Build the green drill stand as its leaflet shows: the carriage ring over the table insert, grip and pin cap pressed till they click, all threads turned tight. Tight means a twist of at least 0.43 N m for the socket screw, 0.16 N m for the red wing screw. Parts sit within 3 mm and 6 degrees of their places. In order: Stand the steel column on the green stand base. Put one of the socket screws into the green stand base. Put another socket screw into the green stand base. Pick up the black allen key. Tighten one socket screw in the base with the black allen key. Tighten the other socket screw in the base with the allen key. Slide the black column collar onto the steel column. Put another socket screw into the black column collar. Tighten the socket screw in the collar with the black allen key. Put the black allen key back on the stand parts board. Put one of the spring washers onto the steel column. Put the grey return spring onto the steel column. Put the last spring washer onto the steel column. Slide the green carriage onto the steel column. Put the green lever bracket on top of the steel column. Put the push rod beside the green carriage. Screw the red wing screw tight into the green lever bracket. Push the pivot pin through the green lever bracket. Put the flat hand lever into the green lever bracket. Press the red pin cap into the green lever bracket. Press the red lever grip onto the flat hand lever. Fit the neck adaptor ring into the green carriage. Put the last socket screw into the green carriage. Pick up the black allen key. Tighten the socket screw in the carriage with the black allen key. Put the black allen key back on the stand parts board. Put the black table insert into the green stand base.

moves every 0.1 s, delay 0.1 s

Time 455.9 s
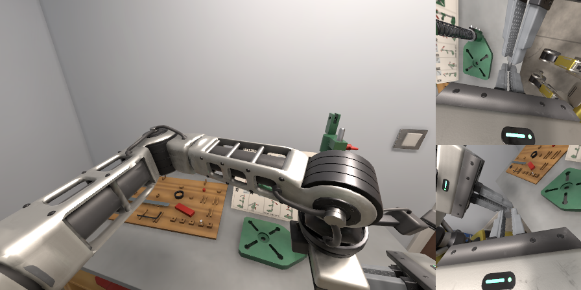C520 R550573290413535536549548573014e625544205 L545576293526595517471524407007e470529322 E522520

hold
L500500500500500500500
hold
L498493499
L495481496
L491478497499496500500
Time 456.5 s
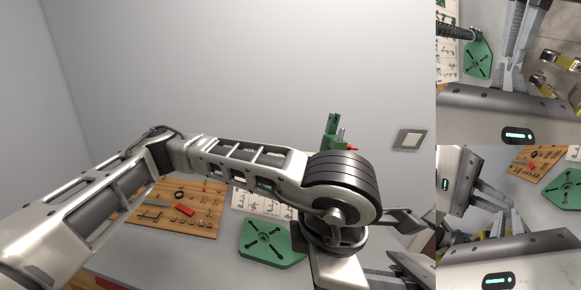C520 R550573290413535535549548573014e625544205 L544574292526595517471525408018e469527322 E522520

L487485502497489501500
R506495505502499499500 L483493508495485501500
R518484514504498499500 L480498513495483501500
R527474521506496499500 L477502516496481501500
R530468523507496500500 L474505518496481501500
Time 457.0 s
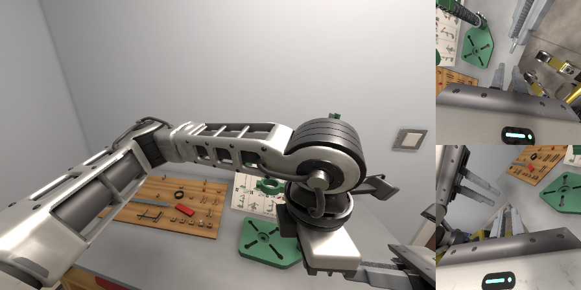C520 R555568294413534535548544576014e625543207 L536568296522596516493518402018e461526324 E522520

R529465524506496502500 L473506519496482501500
R527463524505496505500 L472506520496481501500
R526461523503497508500 L472506521496481502500
R525460522501498510500e498494523 L472507521497481502500
R524458523501499512500e497493525 L472508521497482501500
